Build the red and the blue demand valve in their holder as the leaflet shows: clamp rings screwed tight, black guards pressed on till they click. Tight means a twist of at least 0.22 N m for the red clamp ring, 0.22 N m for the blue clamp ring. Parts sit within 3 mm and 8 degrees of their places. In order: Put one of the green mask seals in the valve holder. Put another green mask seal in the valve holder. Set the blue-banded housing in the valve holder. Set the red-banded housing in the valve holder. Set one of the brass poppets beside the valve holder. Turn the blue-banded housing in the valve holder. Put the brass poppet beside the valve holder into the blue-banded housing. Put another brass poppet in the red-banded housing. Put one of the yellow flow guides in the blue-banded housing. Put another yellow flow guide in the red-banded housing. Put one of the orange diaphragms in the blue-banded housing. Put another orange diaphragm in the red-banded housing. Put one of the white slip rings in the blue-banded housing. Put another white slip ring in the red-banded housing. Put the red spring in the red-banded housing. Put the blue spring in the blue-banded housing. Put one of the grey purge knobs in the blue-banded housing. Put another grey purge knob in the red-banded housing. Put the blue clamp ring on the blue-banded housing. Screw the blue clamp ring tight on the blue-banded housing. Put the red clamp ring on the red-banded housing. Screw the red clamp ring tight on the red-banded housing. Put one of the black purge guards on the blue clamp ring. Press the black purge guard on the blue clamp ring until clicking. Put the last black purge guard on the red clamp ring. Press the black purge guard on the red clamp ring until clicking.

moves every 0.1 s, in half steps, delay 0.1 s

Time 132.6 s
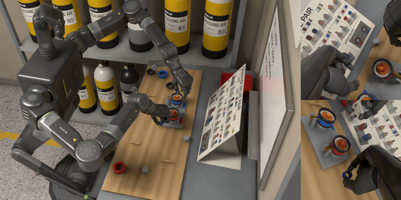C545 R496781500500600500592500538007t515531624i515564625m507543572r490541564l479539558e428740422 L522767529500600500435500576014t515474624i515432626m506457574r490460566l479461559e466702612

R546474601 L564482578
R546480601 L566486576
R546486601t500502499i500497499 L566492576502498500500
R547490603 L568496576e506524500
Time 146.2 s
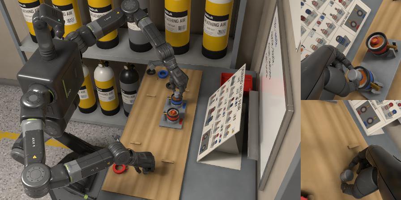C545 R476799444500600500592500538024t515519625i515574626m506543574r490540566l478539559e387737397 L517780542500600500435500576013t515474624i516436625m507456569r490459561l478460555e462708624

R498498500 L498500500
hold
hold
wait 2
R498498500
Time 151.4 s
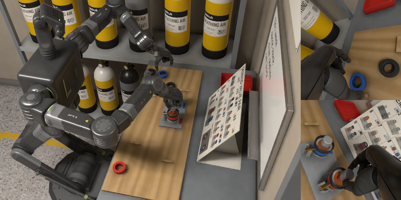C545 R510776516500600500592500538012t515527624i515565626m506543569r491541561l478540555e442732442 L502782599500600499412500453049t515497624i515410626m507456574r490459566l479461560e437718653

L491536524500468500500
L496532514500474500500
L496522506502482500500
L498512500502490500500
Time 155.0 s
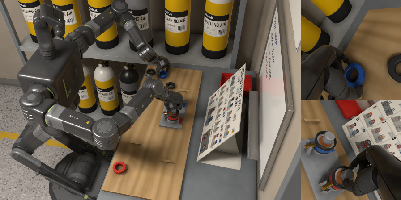C545 R511781516500600500592500538013t515527625i515566626m506543569r491541561l478540555e442735442 L501800605500600500428500431036t515488624i515418626m507456574r490459566l479461560e442722650

Rt500497500i500503500 Lt500494499i500506499m500500497r500500497l500500497
Rt500492500i500509500m500500502r500500502l500500501 Lt500493499l501500497
Rt500488500i500513500l500499503 Lt501492499i501507499m500500497r500500497
Rt500485500i500515500m500500502l501499503 Lt500492500i501508500m500500497r500500497l501499498
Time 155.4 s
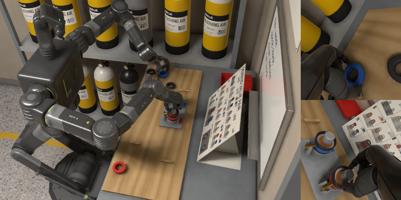C545 R511781516500600500592500538020t515522625i515571626m506543569r491541561l478540555e442735442 L501800605500600500428500431035t515487624i515419625m507456571r490460563l479461557e442722650

Rt500484500i500515500m500500504r500500502l501499503 Lm500500497l500500498
Rt500490500 Lm500500497r500500497l500500498
Ri500505499r499500502l500500501
Lm500500497r499499498l500499498
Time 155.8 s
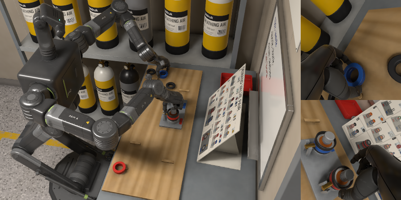C545 R511781516500600500592500538047t515504625i515590626m506543573r491541564l479539559e442735442 L501800605500600500428500431034t515487625i515419626m507456568r490460560l479461555e442722650

Rr500499501
R496494498 L498494498
R496486498 L498484498m500499499r500499499l500499499
R492474494500498500500 L498468496500496500500
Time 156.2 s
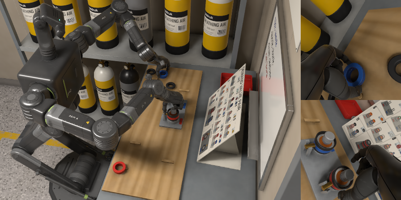C545 R511781516500600500592500538049t515503625i515591625m506543574r490540566l479539560e442735442 L501800605500600500428500431034t515487625i515420626m507456565r490459558l479460553e442722650

R486464488500496500500 L498448492500492500500
R471464469500490500500 L503430476500484500500
R449474445500480500500e464488433 L509416452500478500500
R432484426500474500500e448496417 L516418428500474500500
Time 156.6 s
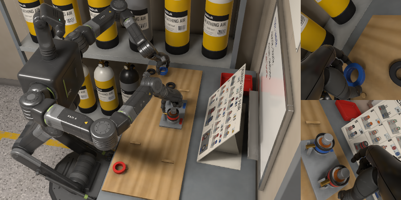C545 R508776514500600500591500541049t515503625i515591625m506543574r490540566l479539560e440732438 L501791604500600500432500427035t515487625i515420626m507455564r490458558l478459552e443720649

R426492420502472500500e438500412 L520428408500474500500
R424496422502472502500e432504416 L523442399500472500500
R424500422500472502500e428504422 L525456393500472500500
R422502422500472502500e422502426 L527466389500472500500
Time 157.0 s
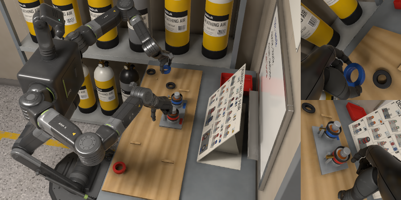C545 R495774499501600500582499557049t515503625i515591625m506543574r490540566l479539560e428732421 L505777587500600500446500416034t515487625i515420626m507455564r490458558l478459552e456712634

R422504422500472500500e416508432 L525476389500472500500e559468373
R424506422500472500500e413508440 L525482387500474500500e543460363
R424508422500472502500 L527484387500474498500e533466363
R424512422500472502500 L525494393500474500500e527494371
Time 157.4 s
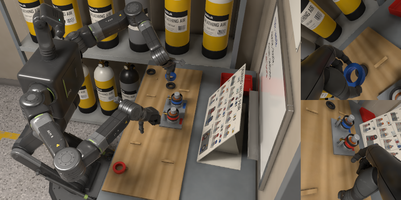C545 R480774483501600500570499572049t515503625i515591625m506543574r490540566l479539560e412733407 L511772565500600500463500407034t515487625i515420626m507455564r490458558l478459552e468706610

R424512422500472502500 L522500407500476500500e519510386
R426514424500472502500 L516508430500482500500e508506408
R426522426500472502500 L509512456500488498500e502500434
R428526428500472500500 L505508478
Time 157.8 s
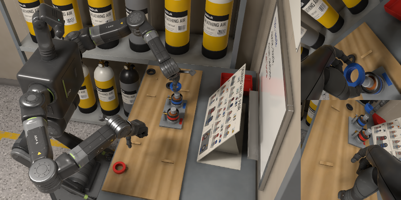C545 R465777467500600500555500584049t515503625i515591625m506543574r490540566l479539560e393734398 L516772545499600501479500402034t515487625i515420626m507455564r490458558l478459552e472705586

R430532430500472500500 L502502494
R438540438500474502500 L500500502498500500500
R451546451500476502500
R467544467500482502500
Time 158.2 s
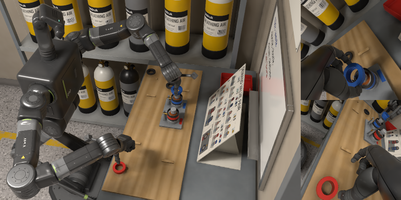C545 R451784453501600501538499592049t515503625i515591625m506543574r490540566l479539560e376734394 L516773542500600500482500402034t515487625i515420626m507455564r490458558l478459552e472705582

R482534484498488500500
R492522496498494500500
R498510500
hold
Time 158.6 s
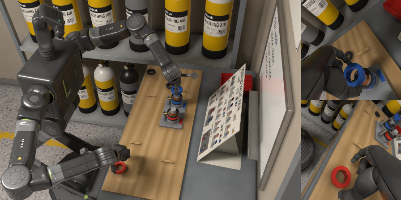C545 R447792448500600500529500596049t515503625i515591625m506543574r490540566l479539560e373735394 L517773542500600500482500402034t515487625i515420626m507455564r490458558l478459552e472705582

R498498502
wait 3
R500496504 L500498504
R500496506 L500500506
R500498506500498500500
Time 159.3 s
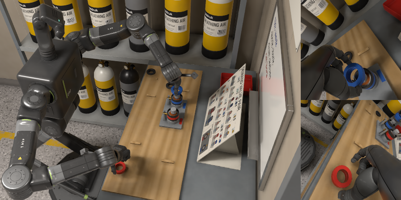C545 R447792448500600500529500596049t515503625i515591625m506543574r490540566l479539560e373735394 L517773542500600500482500402034t515487625i515420626m507455564r490458558l478459552e472705582

hold
hold
hold
R498504502 L498502502
R496510502 L498508502
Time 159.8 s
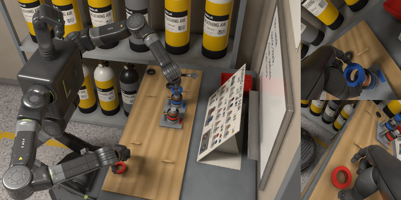C545 R447792449500600500528500596049t515503625i515591625m506543574r490540566l479539560e373735394 L517774543500600500482500402034t515487625i515420626m507455564r490458558l478459552e472705582

R496518502 L498516502
R498522502 L498520502
R500524502 L500522502
R500522502 L500522502
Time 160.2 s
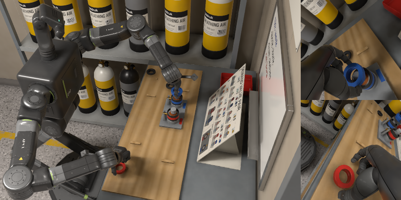C545 R447796449500600500528500596049t515503625i515591625m506543574r490540566l479539560e373736394 L517777543500600500482500402034t515487625i515420626m507455564r490458558l478459552e473707582

R498516502 L498520502
R498510502 L498516502
L498510502
L498506502
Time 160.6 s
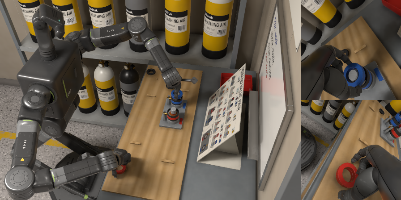C545 R447800448500600500528500596049t515503625i515591625m506543574r490540566l479539560e374737394 L517781543500600500482500402034t515487625i515420626m507455564r490458558l478459552e473710582

L498502502
hold
hold
L498500502500510500500t501491499i501509499r500499499
L498500502500526500500m500500499
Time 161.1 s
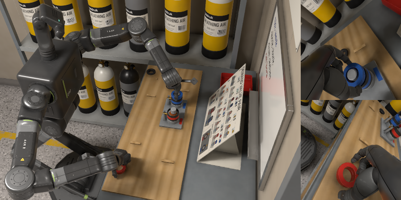C545 R447800448500600500528500596049t515503625i515591625m506543574r490540566l479539560e374737395 L517782543500600500481500402034t515487625i515420626m507455564r490458558l478459552e473710582

L500500502500550500500r500499499l500499499
L500500504500576500500
L500500504500592500500
L498500504500600500500
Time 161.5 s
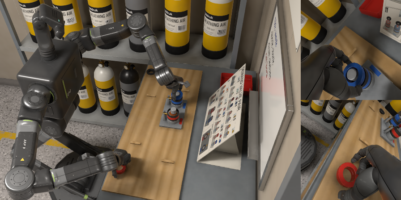C545 R447800448500600500528500596049t515503625i515591625m506543574r490540566l479539560e374737395 L517782543500600500445500417034t516486624i515420625m507455563r490457557l478458551e473708588

L498500502498600500500
L498500502498600500500
L498500502500600500500t498491499r500500499
L498500502500600500500
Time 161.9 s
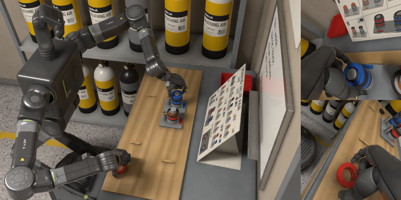C545 R447800449500600500528500596049t515503625i515591625m506543574r490540566l479539560e374737395 L517782543500600500404500472034t516486624i515420625m507455563r490457556l478458551e470706604

L498500502498600500500
L498500504498600500500
L498500504498600500500
L500500502498598502500
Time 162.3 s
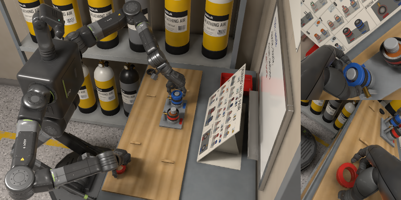C545 R447800449500600500528500596049t515503625i515591625m506543574r490540566l479539560e374737394 L516782542500600501408499540033t515486624i515420625m507455563r490457556l478458551e465709620

L500500500494590506500
L498500500492586508500
L500500502494592504500
L502500504500610494500
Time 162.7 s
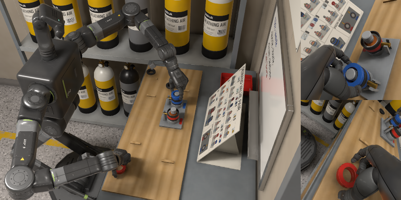C545 R447800449500600500528500596049t515503625i515591625m506543574r490540566l479539560e374737394 L516782542496600499449499586033t515486624i515420625m507455563r490457556l478458551e463714626

L502502502500616492500
L500502500498608496500
L500500500498598500500
L498500502500582500500
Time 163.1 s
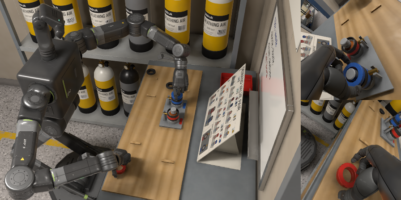C545 R447800449500600500528500596049t515503625i515591625m506543574r490540566l479539560e374737395 L517783543500600500520500598033t515486624i516420625m507455563r490457556l478458551e467726619

L498502502500562500500
L498502502502538500500
R498498502 L498500500502518500500
hold
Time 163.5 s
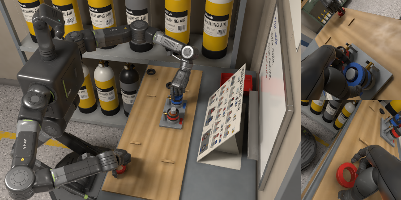C545 R447800449500600500528500596049t515503625i515591625m506543574r490540566l479539560e374737395 L517783543500600499555501584033t515486624i516421625m507455563r490457556l478458551e472729608

hold
hold
L498498502500498500500t500492499i500507499
L498500502500496500500t500497500i500503500
L498500502500488500500t500501500i500499500
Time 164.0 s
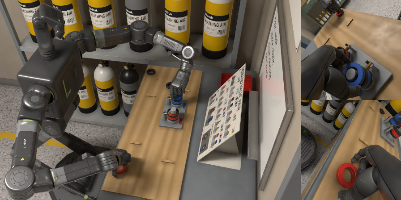C545 R447800449500600500528500596049t515503625i515591625m506543574r490540566l479539560e374737395 L516783543500600500555500583033t515486624i515421625m507455563r490457556l478458551e472729607

L500500502500474500500
L500500502500438500500t500501500i500498500
L500498502500406500500t500502500i500498500e468482583
L498496504500396500500t501503500i500496500
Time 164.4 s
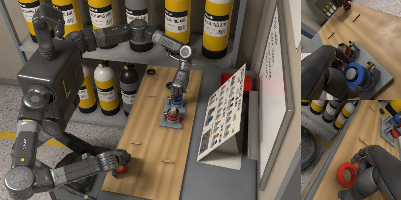C545 R447800448500600500528500596049t515503625i515591625m506543574r490540566l479539560e374737394 L517783543500600500537500593036t515488624i516419625m507455563r490457556l478458551e470729612

L496494502498404498500t501505500i500495500m500501505r500502504l501502503e471454559
L496496500498412498500t500504500i500496500m500500506r500501504l500501503
L498496500498420498500m500500506r500500505l500502505
L498498500498426500500m500500506r500501505l500501503
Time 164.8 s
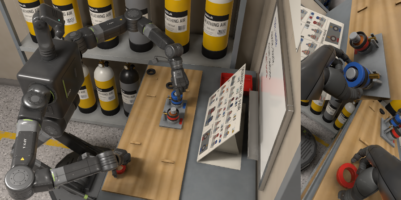C545 R447800449500600500528500596049t515503625i515591625m506543574r490540566l479539560e374738394 L517783543500600501471499596043t515493624i515413625m507456567r490459559l478459553e464721626

L498498500498430500500r500501505
L498498502500428500500r500501503l501500502e500482494
L498496500500422500500m500500501r500500502
L500496500500418500500
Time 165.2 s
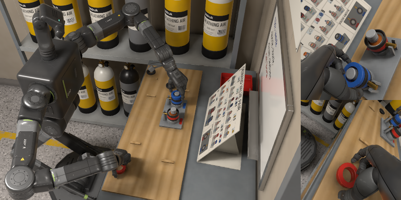C545 R447800449500600500528500596049t515503625i515591625m506543574r490540566l479539560e374737395 L516783543500600501429499570044t515494624i515413625m507456573r490459565l478460557e462715627

L500498500500408500500l500500502
L500498500500394500500e530490439
L500496500500386498500
L500496500502382498500e536496403
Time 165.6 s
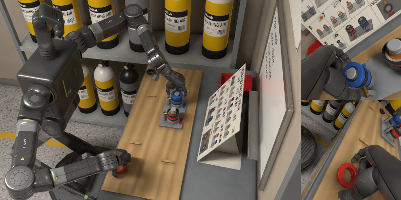C545 R447800449500600500528500596049t515503625i515591625m506543574r490540566l479539560e374737395 L516783543499600500401499514044t515494624i515413625m507456574r490459566l479460559e466714619

L500498500502380500500
L498498502502380500500e527508397
L498498502500378500500
L496498502502378502500e513506396
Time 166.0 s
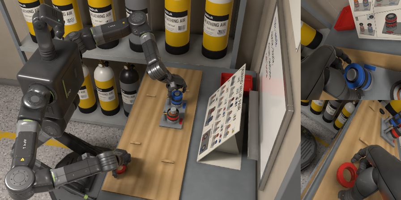C545 R447800448500600500528500596049t515503625i515591625m506543574r490540566l479539560e374737395 L517783543500600499421500438044t515494624i515413625m507456574r490459566l479460560e473715600

L494500502502380504500e505488392
L496496502500380502500e500492404
L498494502500380500500
L498496502500384500500e498530432
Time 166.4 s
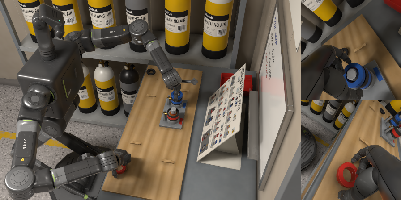C545 R447800448500600500528500596049t515503625i515591625m506543574r490540566l479539560e374738395 L517783543500600500494500400044t515494624i515413625m507456574r490459566l479460560e474714581

L498498502500404500500
L498498502500428500500e495514458
L498500504500460500500
Le496494486
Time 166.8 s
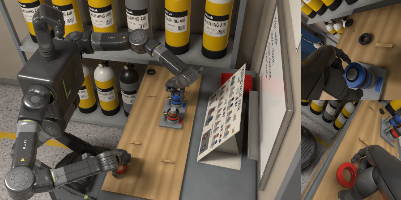C545 R447800448500600500528500596049t515503625i515591625m506543574r490540566l479539560e374737394 L516783543499600500558500419044t515494624i515413625m507456574r490459566l479460560e474719570

hold
hold
hold
hold
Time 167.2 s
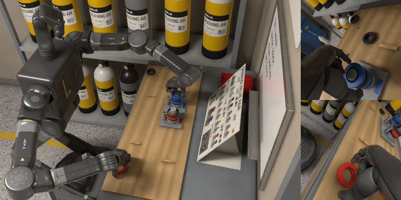C545 R447800448500600500528500596049t515503625i515591625m506543574r490540566l479539560e374737395 L517782543500600500563500423044t515494624i515413625m507456574r490459566l479460560e473719569

Lt500498500i500502500
Lt500493500i500508500
L498498502500502500500
L498498502500504500500t500495500l500500499
L498498502500508500500t500491500i500508500m500500497r500500497l500500498
L500498502500518500500t501486499i501514499l501500497
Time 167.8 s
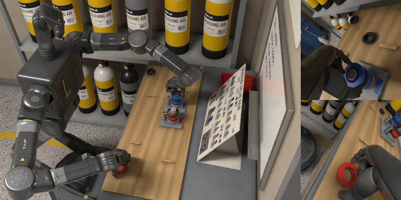C545 R447800449500600500528500596049t515503625i515591625m506543574r490540566l479539560e374737395 L516782543500600500562500422035t515488624i515419625m507456574r490459566l479460559e473719569

L500500504500532500500m500500497r500500497
L498502504498556500500t500485498i501516498m500500497r500500497l501499498
L498502504498580500500m500500497l500500498
L500500504500596500500m500500497r500500497l500500498
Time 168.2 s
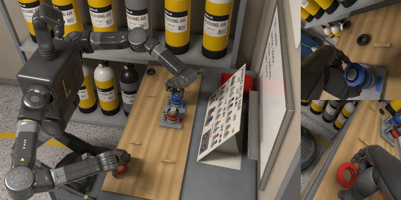C545 R447800448500600500528500596049t515503625i515591625m506543574r490540566l479539560e374737395 L517783543500600500544500410033t515486624i515420626m507456570r490459562l479460556e473716571

L500500502500600500500m500500497l500500498
L498500502500600500500i502515498m500500497r500499497l500499498
L498500502500600500500
L498500502500600500500m500499497r499499498l500499498
